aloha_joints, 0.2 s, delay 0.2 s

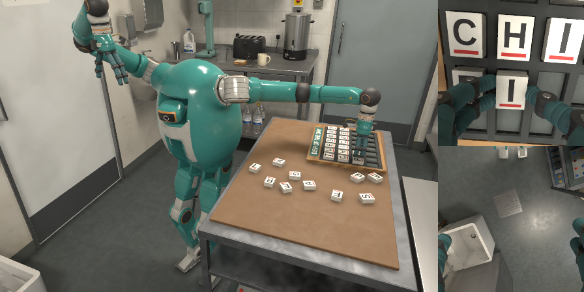R joints 124 43 -59 83 120 -115 -11, 370 -40 387, 0 0 -100, 0 100 0, 126, tips 0 -75 146, 12 74 147, -12 74 147. L joints -63 34 81 82 -103 101 123, -238 689 48, 2 0 -100, -95 -32 -2, 28, tips 0 23 146, 12 -22 147, -12 -23 146. Torso joints 483. Base. Camera 979 947 679, -68 -56 -47, -62 78 -2
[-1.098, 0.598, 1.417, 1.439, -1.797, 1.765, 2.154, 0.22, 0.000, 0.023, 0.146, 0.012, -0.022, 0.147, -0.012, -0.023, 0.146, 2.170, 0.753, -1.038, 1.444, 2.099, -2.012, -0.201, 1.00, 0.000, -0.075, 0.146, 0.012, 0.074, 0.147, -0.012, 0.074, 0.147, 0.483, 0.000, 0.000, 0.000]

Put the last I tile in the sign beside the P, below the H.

[-1.099, 0.599, 1.417, 1.439, -1.796, 1.766, 2.156, 0.29, 0.000, 0.026, 0.146, 0.012, -0.026, 0.147, -0.012, -0.027, 0.147, 2.170, 0.753, -1.038, 1.443, 2.099, -2.013, -0.201, 1.00, 0.000, -0.075, 0.146, 0.012, 0.074, 0.147, -0.012, 0.074, 0.147, 0.483, 0.000, 0.000, 0.000]
